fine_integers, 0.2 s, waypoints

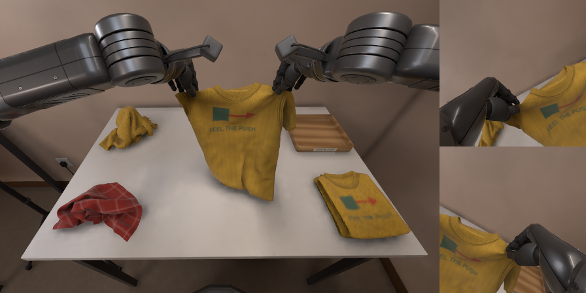R 537 -148 1113, 34 17 -93, 94 1 34, 0, tips 14 43 125, 22 53 127, 1 50 125, -13 47 121, -28 49 110. L 533 68 1112, 34 -17 -93, -94 -1 -34, 0, tips 17 -39 125, 22 -53 126, 4 -50 125, -12 -47 122, -28 -49 109. Base. Head 0 42. Camera 111 0 1347, 69 0 -72, 0 -100 0
53672,-14804,111259,20541,21394,5532,0,1445,4297,12476,2231,5327,12655,145,5046,12495,-1258,4692,12142,-2773,4906,10956,53272,6784,111171,-20781,21169,-5518,0,1652,-3931,12518,2233,-5292,12646,385,-4954,12479,-1244,-4689,12193,-2801,-4885,10936,0,0,0,1,7319

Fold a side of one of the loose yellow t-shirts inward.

55982,-14763,115060,20176,21110,5997,0,2156,8415,9923,1824,2591,11303,481,3942,11889,-1256,4728,12167,-2768,4986,10954,55682,6825,114983,-20411,20888,-5978,0,2073,-8252,9979,1775,-2604,11290,466,-3890,11841,-1241,-4671,12187,-2791,-4881,10936,13,16,7,-28,7312
